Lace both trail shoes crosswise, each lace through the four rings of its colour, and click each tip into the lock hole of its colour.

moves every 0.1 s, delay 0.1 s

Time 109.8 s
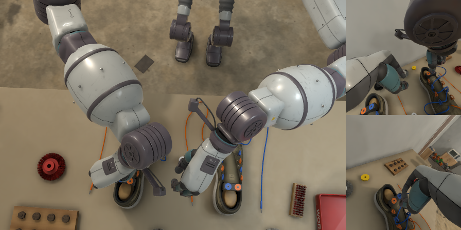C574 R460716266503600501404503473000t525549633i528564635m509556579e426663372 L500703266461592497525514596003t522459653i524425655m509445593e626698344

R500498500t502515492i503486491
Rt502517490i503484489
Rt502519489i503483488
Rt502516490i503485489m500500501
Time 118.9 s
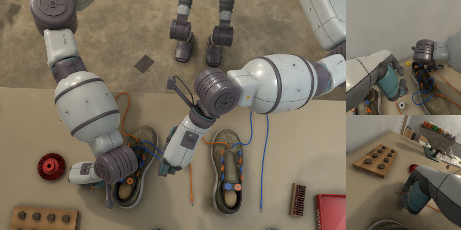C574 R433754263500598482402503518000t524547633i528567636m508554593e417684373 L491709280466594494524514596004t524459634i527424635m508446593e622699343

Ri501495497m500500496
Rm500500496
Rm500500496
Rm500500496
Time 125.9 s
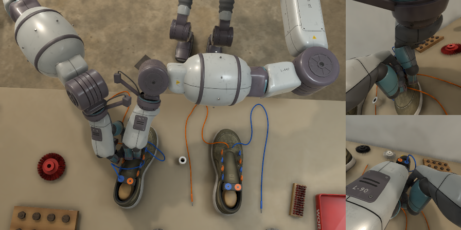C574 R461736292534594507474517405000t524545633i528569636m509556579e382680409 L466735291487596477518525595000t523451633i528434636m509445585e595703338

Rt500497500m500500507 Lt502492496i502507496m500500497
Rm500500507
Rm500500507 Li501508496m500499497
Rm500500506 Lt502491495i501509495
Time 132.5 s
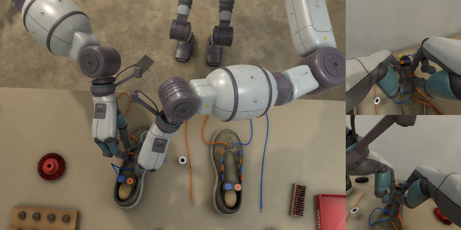C574 R463717286526585455472462412003t521541653i524575655m509555593e376684418 L472724283463593504509499600000t524451633i529435636m509445579e603705339

R506505497501502502500
R505505497
R504504498
R502503499
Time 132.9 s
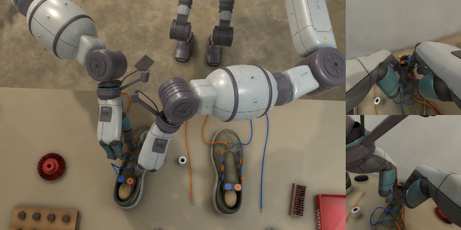C574 R466719285524586456471463412003t521541653i524575655m509555593e378684415 L472724283463593504509499600000t524451633i529435636m509445579e603705339

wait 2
R500500500t500502500
Rt500505500i500497501
Rt500506500
Rt500506500i501495500
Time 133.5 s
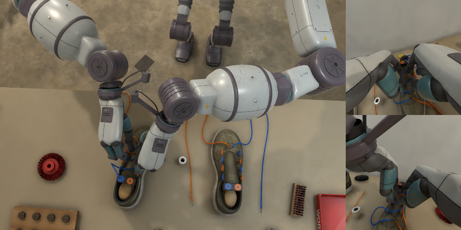C574 R466720284524586456471463412002t522543653i524575655m509555593e378684414 L472724283463593504509499600000t524451633i529435636m509445579e603705339

Rt500505500i501493500
Rt500500499i501493500
Rt500502499i500496499 Lt501491495
Rt501508497i501493497m500500498 Lt501493496i501507496
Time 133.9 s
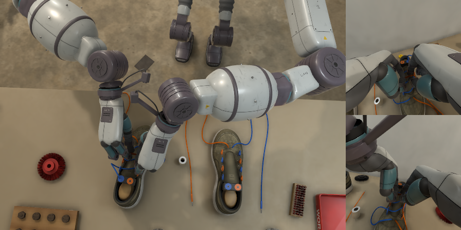C574 R466720284524586456471463412000t521547654i524570656m509555593e378684414 L472724283463593504509499600000t524451633i529435636m509445579e603705339

Rt502515496i502490496m500499496
Rt501517495i502487495
Ri502486494m500500496
Rm500500496
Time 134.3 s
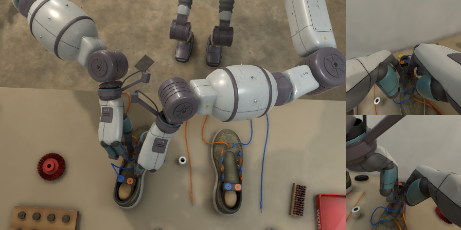C574 R466720284524586456471463412000t521548653i525568655m509554589e378684414 L472724283463593504509499600000t524451633i529435636m509445579e603705339

Rm500500496
Rm500500496
hold
Rm500500496 Lt501494497i501506497
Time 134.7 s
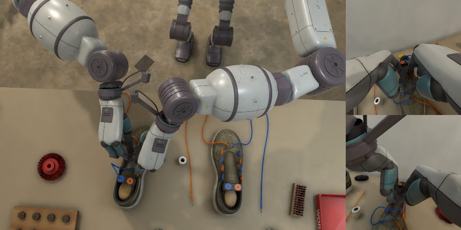C574 R466720284524586456471463412000t521549653i525568655m509554585e378684414 L472724283463593504509499600000t524451633i529435636m509445579e603705339

Lt500497499i500503499
Ri502486495m500500497 Lt500501500i499500500
Rm500501498 Li500499500
Lt500501500
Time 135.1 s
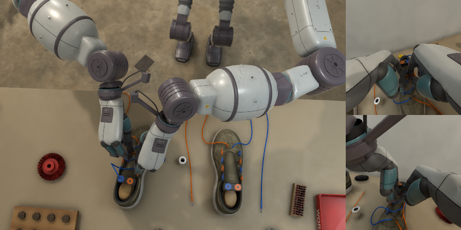C574 R466720284524586456471463412000t521549653i525568655m509554581e378684414 L472724283463593504509499600000t524451634i529435636m509445579e603705339

Lt500502500i500498500
Lt500504500i499495500m500501505
Lt500507499i498492499m500502509
Li498493499m500502509
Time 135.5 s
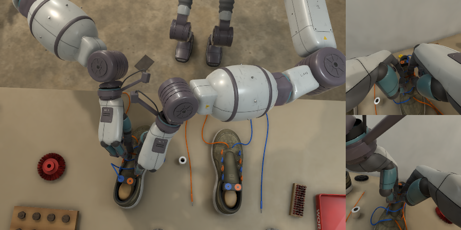C574 R466720284524586456471463412000t520549653i524569655m509555580e378684414 L472724283463593504509499600000t524453634i528432636m509445580e603705339

Lm500500508
Lt500501500m500499505
Li500499500m500500503
Lm500499502
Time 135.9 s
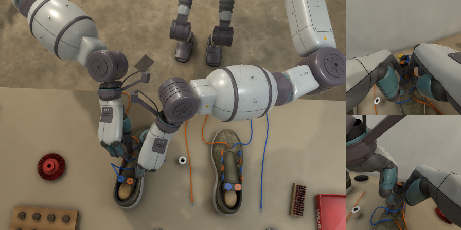C574 R466720284524586456471463412000t520549653i524569655m509555580e378684414 L472724283463593504509499600003t524459633i527425635m509446591e603705339

L502499500
L504498500
R500502500 L509499499
R499505500 L513501498500500499500
